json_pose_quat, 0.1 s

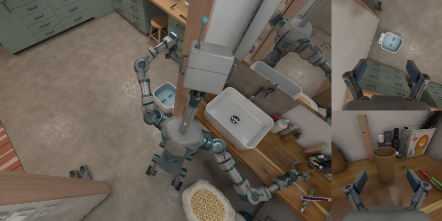R 233 -896 892, 74 -65 -21, -66 -75 1, 96. L 568 318 1106, 0 0 -100, 0 100 0, 96. Base. Camera -318 -24 2089, 41 17 -90, 43 -90 2
{"right": {"position": [0.233, -0.896, 0.892], "rotation": [0.225, 0.728, -0.271, 0.589], "gripper": 0.096}, "left": {"position": [0.568, 0.318, 1.106], "rotation": [0.001, 0.000, -1.000, 0.000], "gripper": 0.096}, "base": [0.000, 0.000, 0.000]}

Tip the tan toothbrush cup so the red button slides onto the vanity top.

{"right": {"position": [0.258, -0.913, 0.879], "rotation": [0.223, 0.726, -0.273, 0.591]}, "left": {"position": [0.568, 0.318, 1.107]}}
